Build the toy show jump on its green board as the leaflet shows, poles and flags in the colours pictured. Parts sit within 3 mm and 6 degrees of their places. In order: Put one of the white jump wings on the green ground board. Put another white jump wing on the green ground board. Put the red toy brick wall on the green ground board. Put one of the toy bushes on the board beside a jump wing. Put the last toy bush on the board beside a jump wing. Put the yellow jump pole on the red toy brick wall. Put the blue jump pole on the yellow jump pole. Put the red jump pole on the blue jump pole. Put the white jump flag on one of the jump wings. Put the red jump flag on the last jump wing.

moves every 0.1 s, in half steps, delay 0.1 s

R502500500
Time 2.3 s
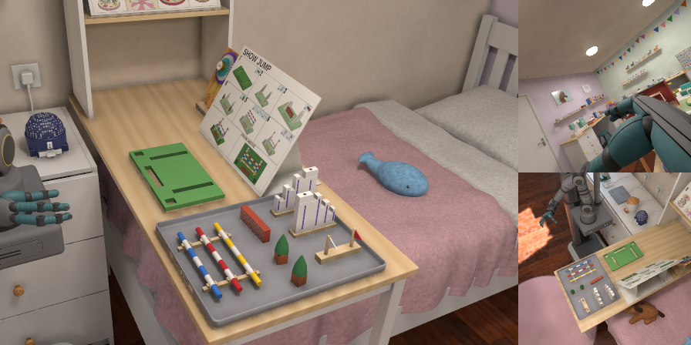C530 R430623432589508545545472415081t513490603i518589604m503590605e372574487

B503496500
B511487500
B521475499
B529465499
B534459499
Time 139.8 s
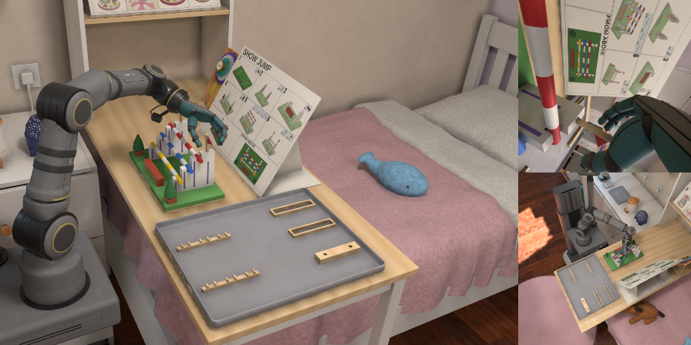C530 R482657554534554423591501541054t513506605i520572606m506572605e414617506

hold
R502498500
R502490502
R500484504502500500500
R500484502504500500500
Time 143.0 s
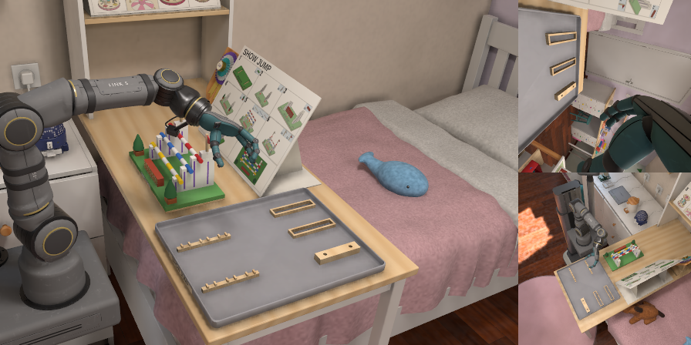C530 R499640502535554423591500541060t513502605i520575606m506575605e399613479

done
